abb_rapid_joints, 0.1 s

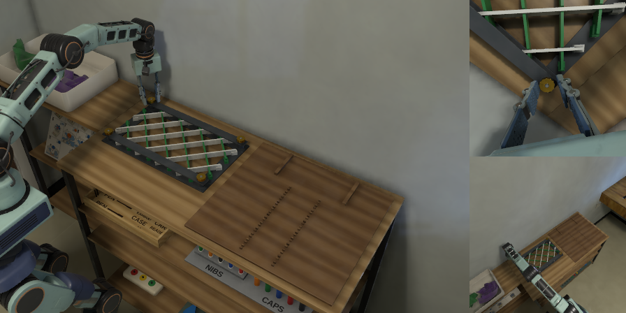R joints -9 66 -8 45 8 70 -54, 707 73 54, 0 0 -100, -84 54 1, 38. Torso joints 333. Base. Camera -381 -1044 1147, 61 41 -67, 56 -83 0
MoveAbsJ [-9.1,65.8,-8.2,44.9,8.2,70.0,-54.2], vmax, fine, tool0;
g_MoveTo 38.4;
Set_torso [332.7];
Set_base [0.0,0.0,0.0];

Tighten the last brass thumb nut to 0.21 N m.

MoveAbsJ [-10.0,65.7,-10.2,45.3,10.0,69.7,-42.8], vmax, fine, tool0;
g_MoveTo 0.4;
